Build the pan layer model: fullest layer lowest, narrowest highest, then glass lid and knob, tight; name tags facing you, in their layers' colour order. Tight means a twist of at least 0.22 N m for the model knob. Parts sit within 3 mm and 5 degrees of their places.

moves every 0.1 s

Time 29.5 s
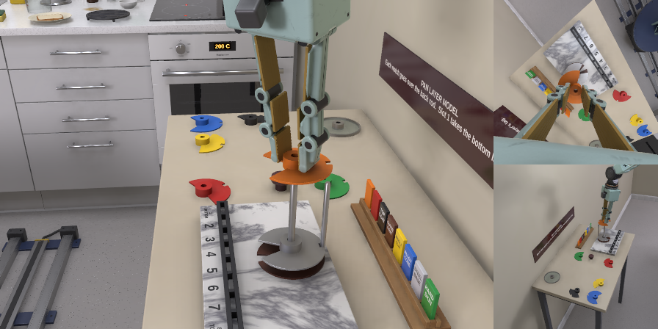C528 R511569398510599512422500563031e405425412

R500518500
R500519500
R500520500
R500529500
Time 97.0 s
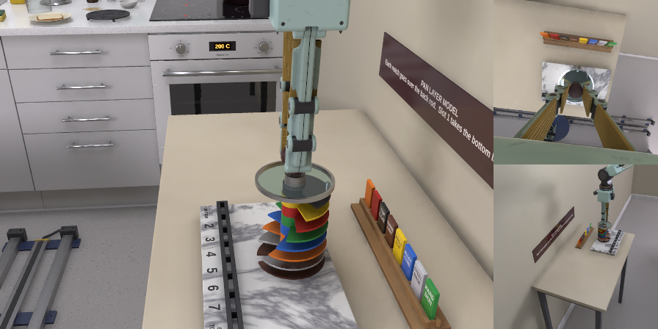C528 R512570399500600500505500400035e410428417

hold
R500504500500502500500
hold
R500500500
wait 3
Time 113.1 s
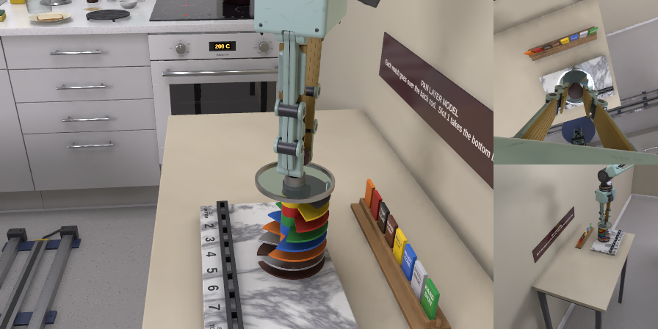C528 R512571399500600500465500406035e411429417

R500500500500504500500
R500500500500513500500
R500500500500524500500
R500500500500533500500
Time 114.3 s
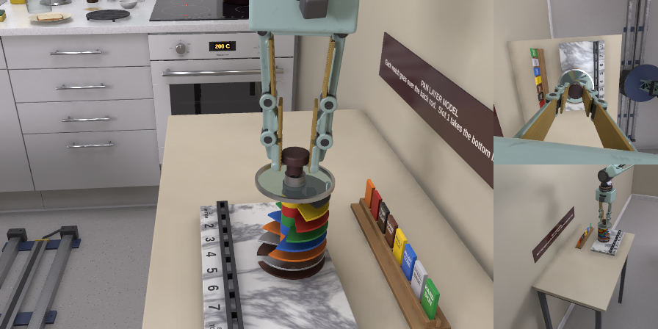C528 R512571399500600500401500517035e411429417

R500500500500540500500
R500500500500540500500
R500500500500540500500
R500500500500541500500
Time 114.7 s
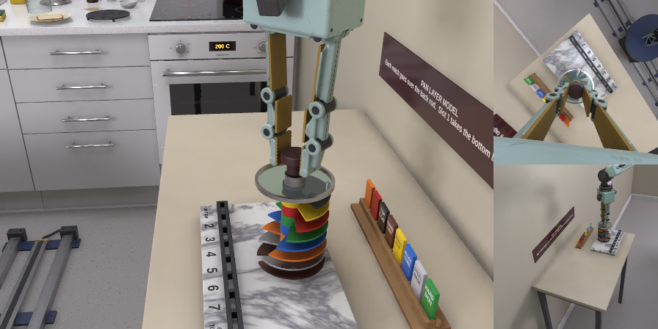C528 R512571399500600500424500564035e410429417

R500500500500541500500
R500500500500540500500
R500500500500540500500
R500500500500540500500
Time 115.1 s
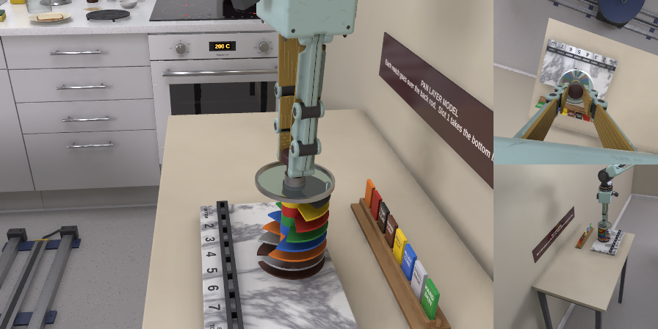C528 R512571399500600500482500598035e410429417

R500500500500540500500
R500500500500540500500
R500500500500540500500
R500500500500540500500
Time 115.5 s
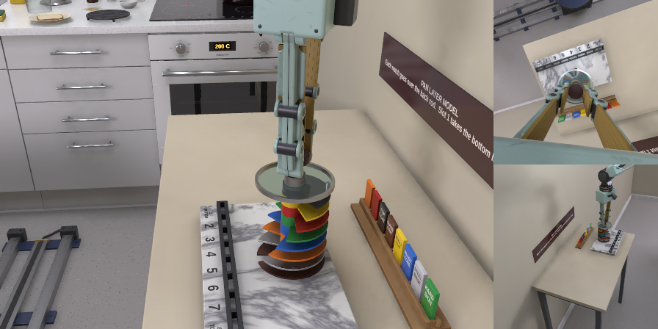C528 R512571399500600500541500591035e410429417

R500500499500541500500
R500500499500540500500
R500500500500540500500
R500500500500540500500
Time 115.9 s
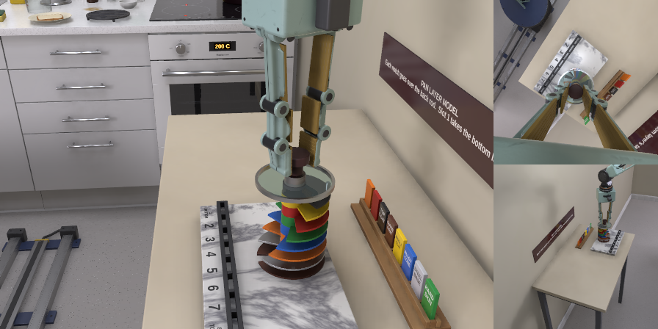C528 R512571399500600500586500551035e410429417

R500500500500540500500
R500500499500541500500
R500500499500541500500
R500500499500540500500
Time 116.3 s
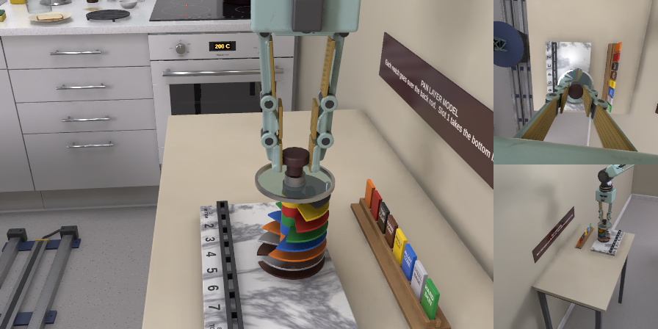C528 R512571399500600500600500500035e410429417

R500500499500540500500
R500500500500540500500
R500500499500540500500
R500500499500540500500
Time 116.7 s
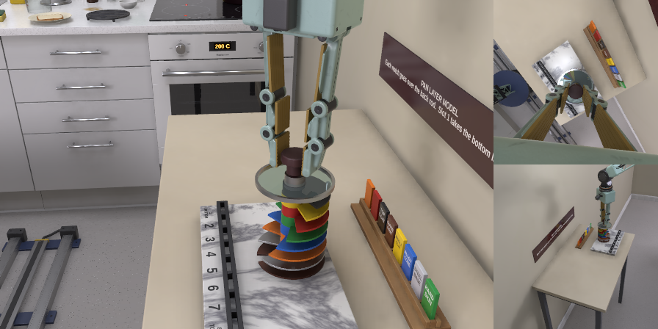C528 R512571399500600500583500444035e410429417

R500500499500541500500
R500500499500541500500
R500500499500540500500
R500500499500535500500
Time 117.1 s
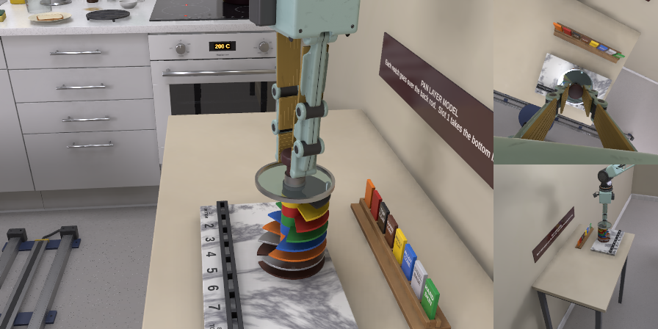C528 R512571399500600500528500404035e411429417

R500500500500529500500
R500500500500518500500
R500500499500507500500
hold
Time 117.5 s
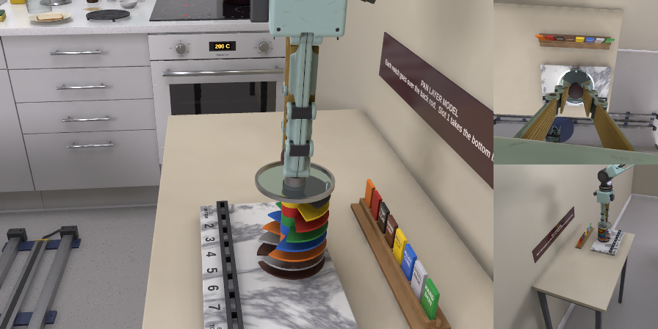C528 R512571399500600500500500400035e411429417

hold
R500500500500500500510
hold
hold
hold
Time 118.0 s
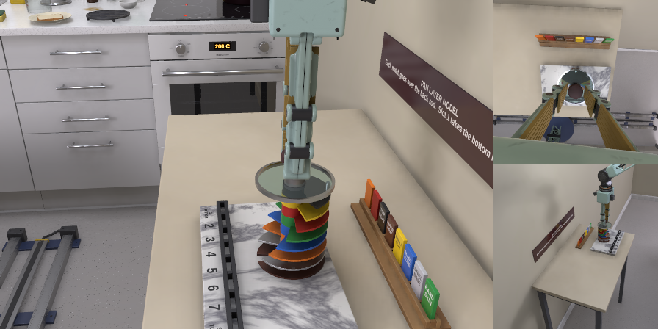C528 R512571399500600500500500400045e411429417

R500500500500495500500
R500500500500485500500
R500500500500475500500
R500500500500467500500
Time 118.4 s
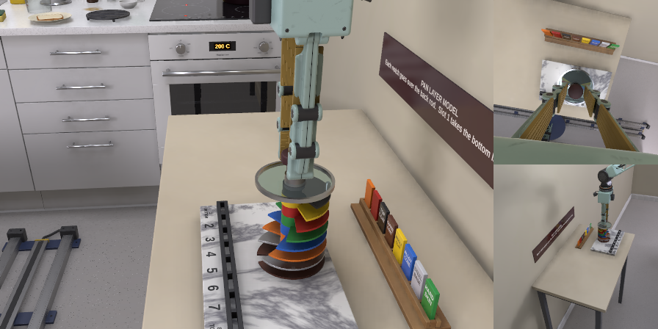C528 R512571399500600500520500402045e411429417

R500500500500462500500
R500500500500460500500
R500500500500460500500
R500500500500460500500
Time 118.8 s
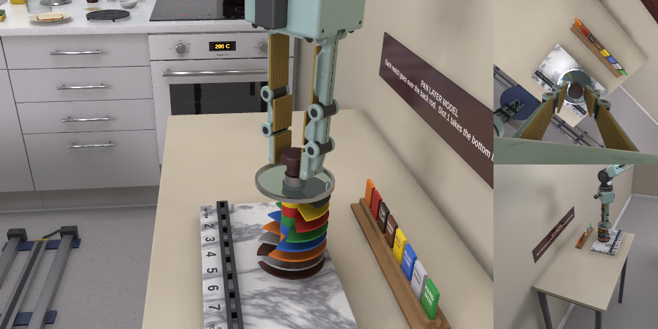C528 R512571399500600500571500430045e411429417

R500500500500460500500
R500500500500460500500
R500500500500460500500
R500500500500460500500
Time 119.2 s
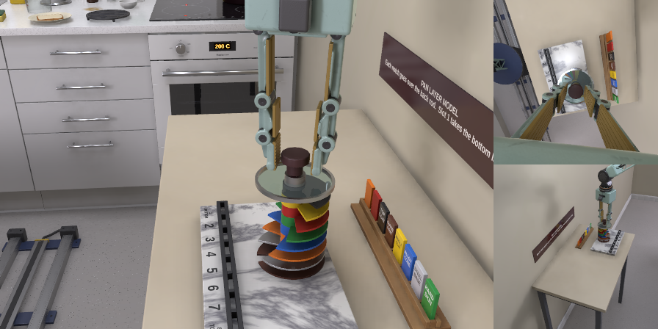C528 R512571399500600500599500483045e410429417

R500500500500460501500
R500500500500459501500
R500500500500460500500
R500500500500460500500
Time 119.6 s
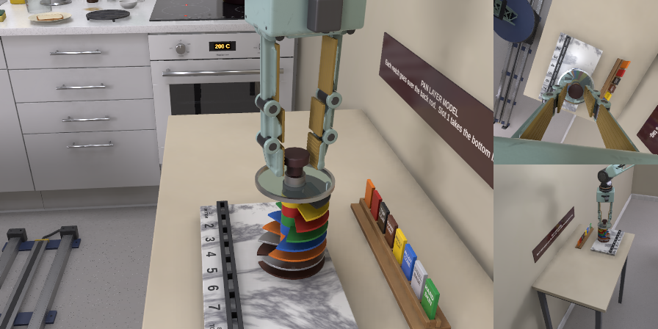C528 R512571399500600500591500542045e411429417

R500500500500460500500
R500500500500460500500
R499499500500460500500
R500499500500460500500
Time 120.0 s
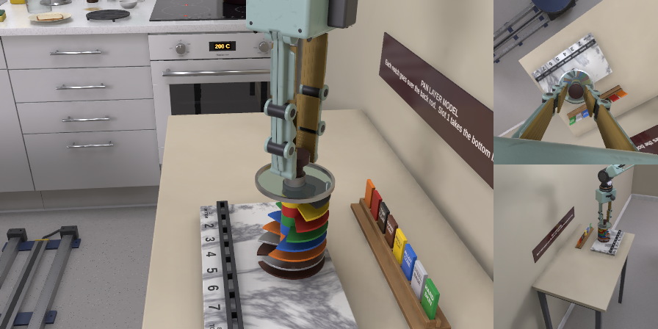C528 R512571399500600500550500586045e410429417

R501501500500460500500
R500501500500460500500
R500500500500459500500
R500500500500460500500
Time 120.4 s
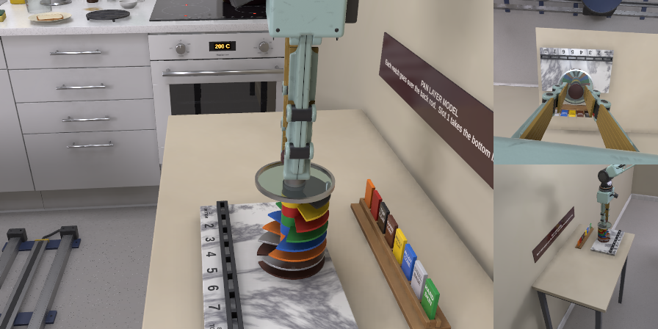C528 R512571399500600500492500600045e410429417

R500500500500460500500
R500500500500460500500
R500500500500460500500
R500500500500460500500
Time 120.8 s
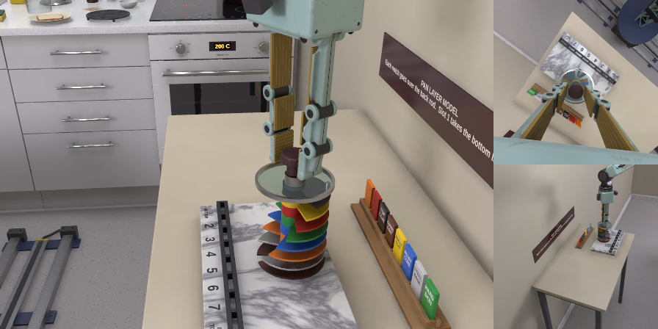C528 R512571399500600500436500577045e410429417

R500500500500460500500
R500500500500460500500
R500500500500460500500
R500500500500460500500
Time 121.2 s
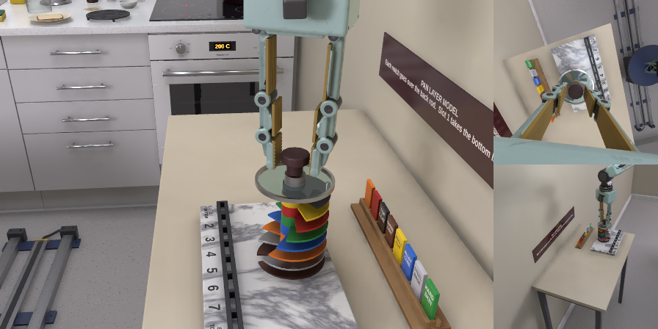C528 R512571399500600500404500527045e411429417

R500500500500460500500
R500500500500460500500
R500500500500460500500
R500500500500460500500
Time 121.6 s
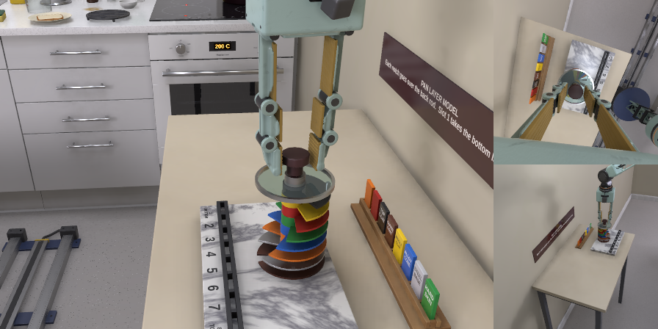C528 R512571399500600500405500467045e411429417

R500500500500459500500
R500500500500460500500
R500500500500461500500
R500500500500465500500
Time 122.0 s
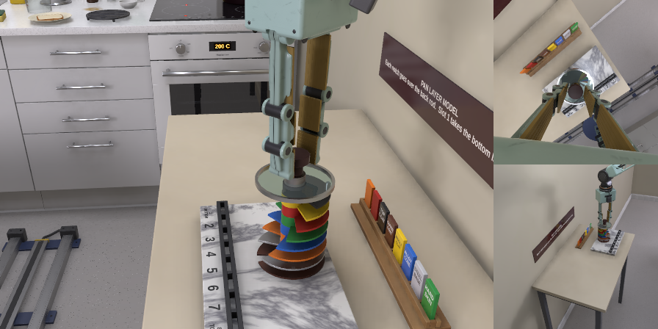C528 R512571399500600500441500419045e411429417

R500500500500472500500
R500500500500483500500
hold
hold
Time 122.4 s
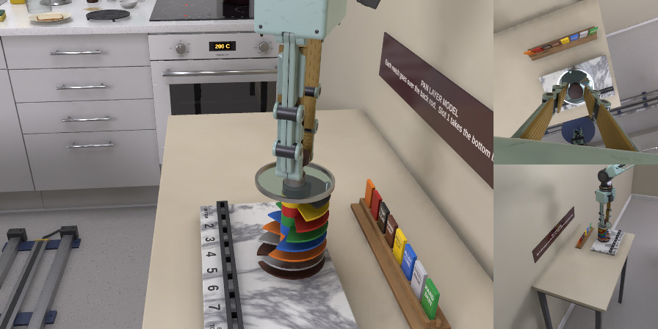C528 R512571399500600500466500406045e411429417

R500500500500501500480
hold
hold
hold
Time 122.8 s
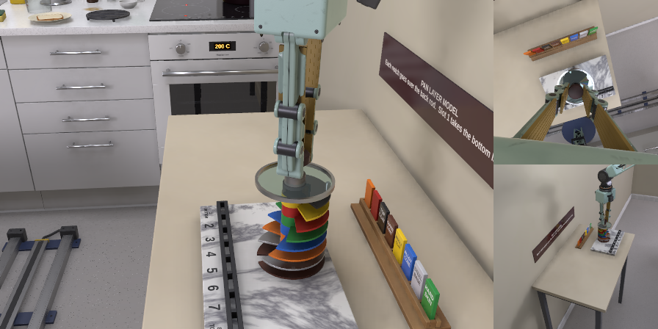C528 R512571399500600500465500406036e411429417

hold
hold
R500500500500501500500
R500500500500510500500
R500500500500521500500
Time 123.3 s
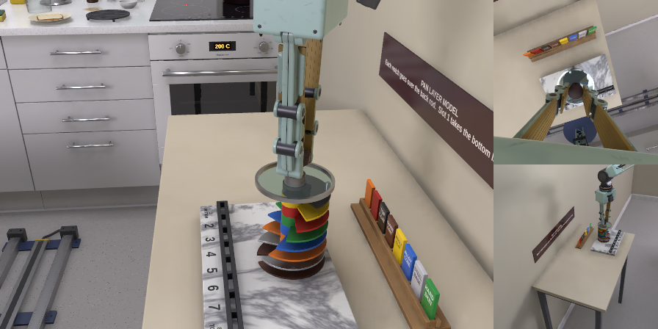C528 R512571399500600500463500407035e411429417

R500500500500531500500
R500500500500537500500
R500500500500539500500
R500500500500540500500
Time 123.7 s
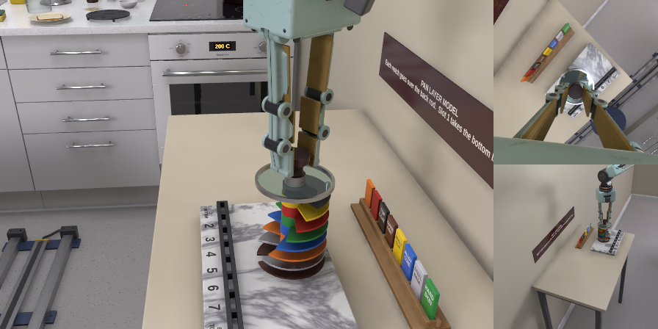C528 R512572399500600500419500441035e411429417

R500500500500540500500
R500500500500540500500
R500500500500541500500
R500500500500540500500
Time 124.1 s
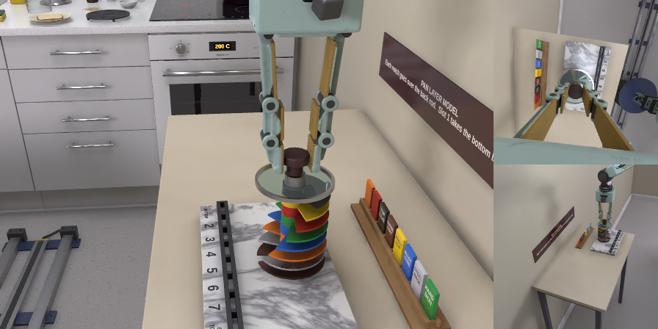C528 R512572399500600500400500490035e411429417

R500500500500540500500
R500500500500540500500
R500500500500540500500
R500500500500540500500
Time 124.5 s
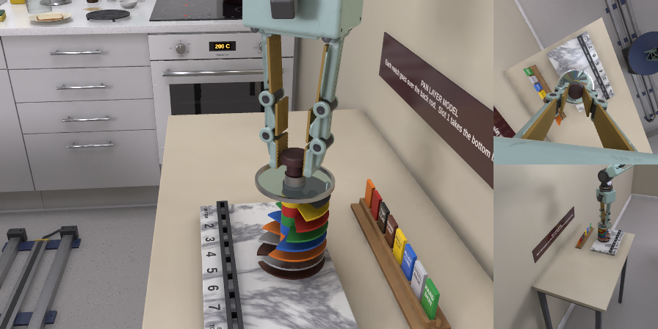C528 R512572399500600500416500555035e411429417

R500500500500540500500
R500500500500541500500
R500500500500541500500
R500500500500540500500
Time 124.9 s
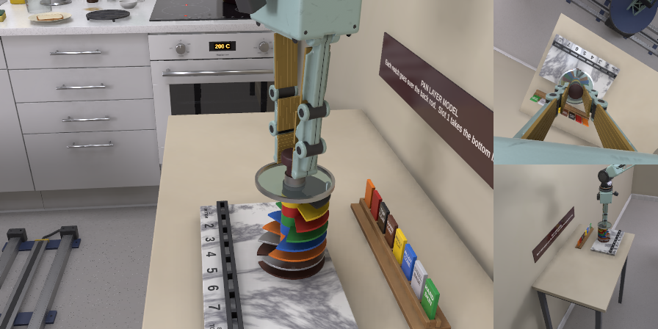C528 R512572399500600500463500593035e411429417

R500500500500540500500
R500500500500540500500
R500500500500540500500
R500500500500540500500
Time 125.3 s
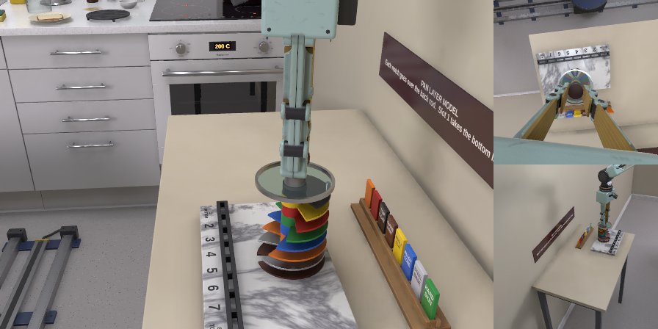C528 R512572399500600500523500597035e410429417

R500500500500540500500
R500500499500540500500
R500500499500540500500
R500500500500541500500
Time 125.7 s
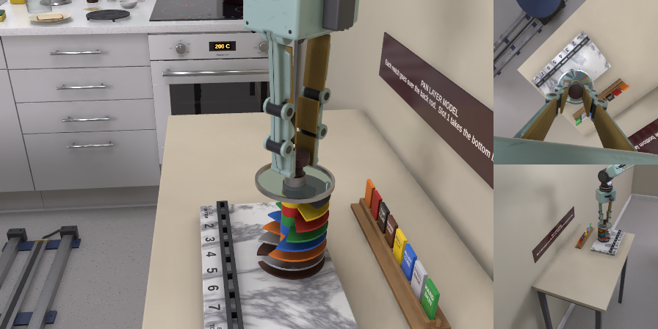C528 R512572399500600500574500567035e410429417

R500500500500541500500
R500500500500540500500
R500500499500540500500
R500500499500540500500
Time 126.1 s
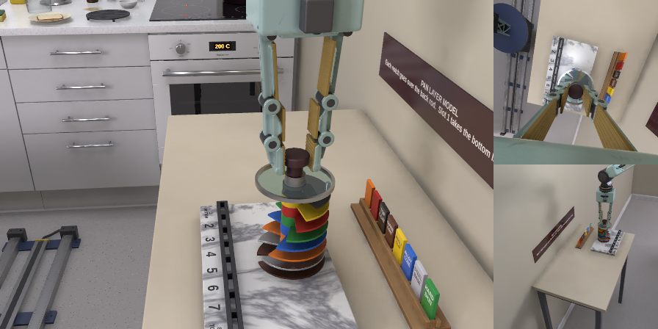C528 R512572399500600500599500513035e411429417

R500500499500540500500
R500500500500540500500
R500500500500540500500
R500500499500540500500
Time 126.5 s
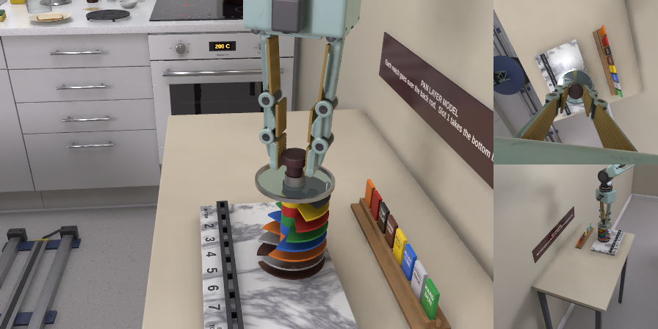C528 R512572399500600500592500461035e411429417

R500500499500541500500
R500500499500541500500
R500500500500540500500
R500500500500540500500
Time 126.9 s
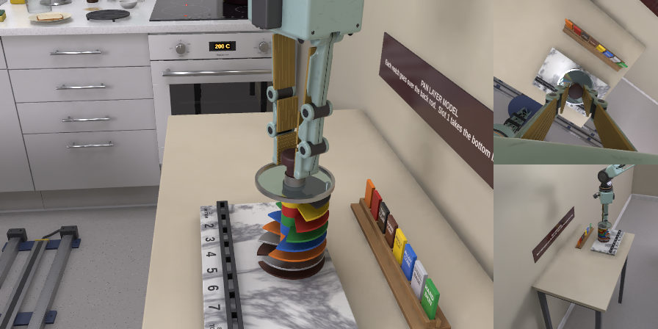C528 R512572399500600500547500412035e411429417

R500500499500537500500
R500500499500531500500
R500500499500522500500
R500500500500510500500
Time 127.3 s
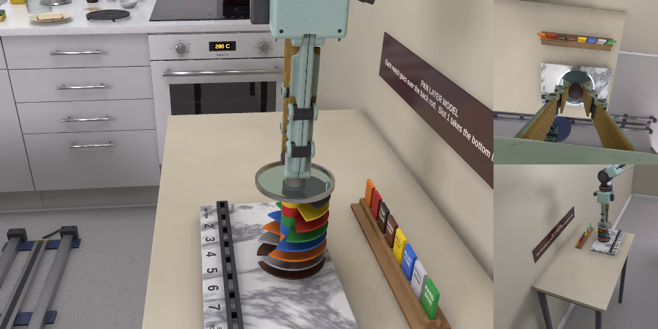C528 R512572399500600500502500400035e411429417

hold
hold
R500500499500500500510
hold
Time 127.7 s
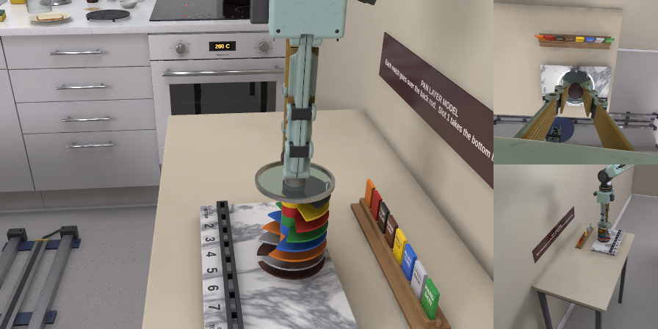C528 R512572399500600500500500400039e411429417

hold
hold
R500500501500498500500
R500500501500488500500
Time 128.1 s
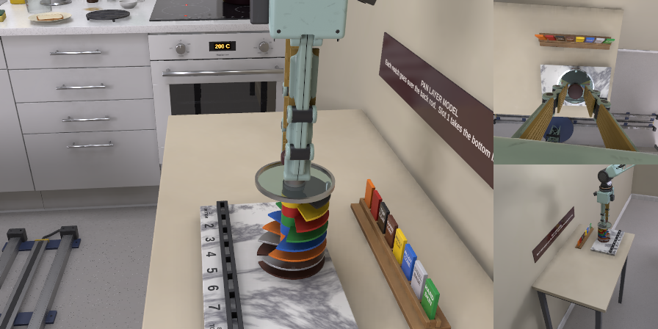C528 R512572399500600500501500400045e411429417

R500500500500477500500
R500500500500468500500
R500500500500462500500
R500500500500459500500
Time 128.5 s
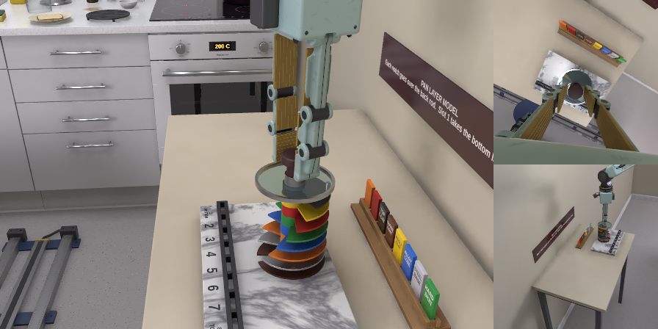C528 R512572399500600500544500410045e411429417

R500500500500459500500
R500500500500459500500
R500500500500459500500
R500500500500459500500
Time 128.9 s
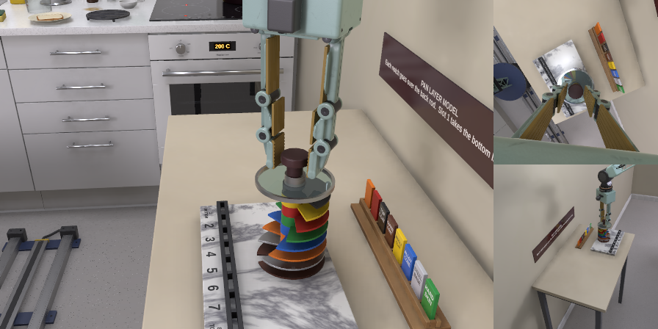C528 R512572399500600500588500453045e411429417

R500500500500459500500
R500500500500459500500
R500500500500459500500
R500500500500459500500
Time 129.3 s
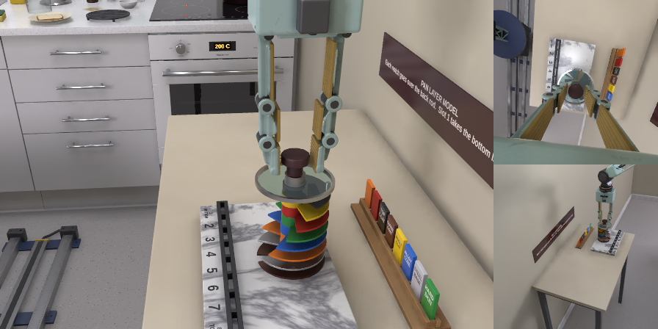C528 R512572399500600500598500520045e411429417

R500500500500459500500
R500500500500459500500
R500500500500459500500
R500500500500460500500
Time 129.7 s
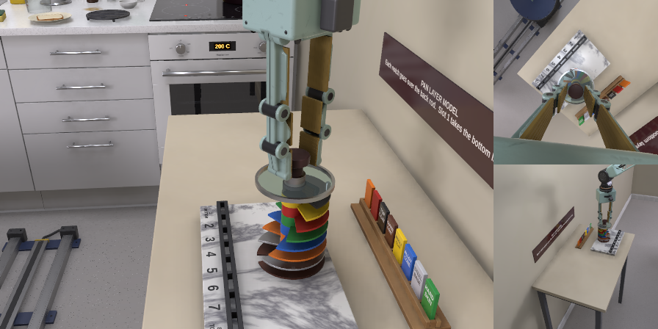C528 R512572399500600500568500573045e410429417

R500500500500459500500
R500500500500459500500
R500500500500459500500
R500500500499459500500
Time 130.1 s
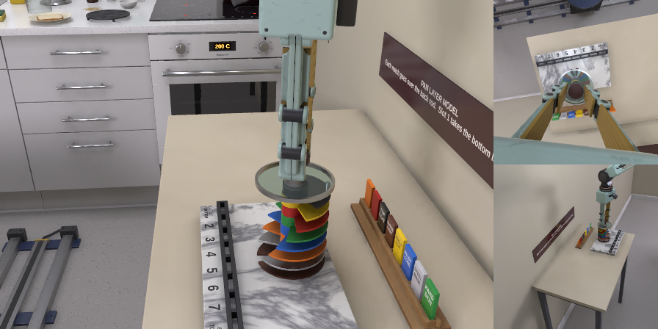C528 R512572399500600500513500599045e411429417

R500500500499459500500
R500500500500461500500
R500500500500466500500
R500500500500474500500
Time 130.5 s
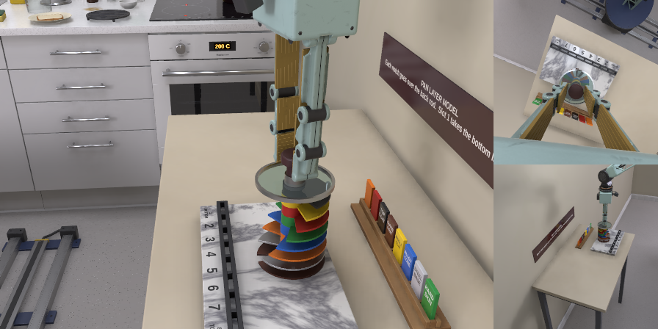C528 R512572399500600500464500593045e411429417

R500500500500487500500
hold
R500500500
R500499501500500500481
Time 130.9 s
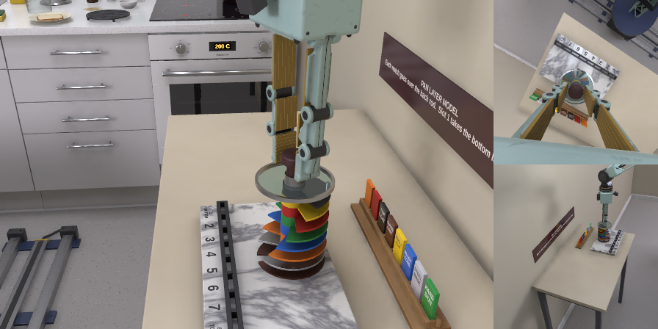C528 R512572399500600500453500588045e411429417

hold
R500500500
hold
hold
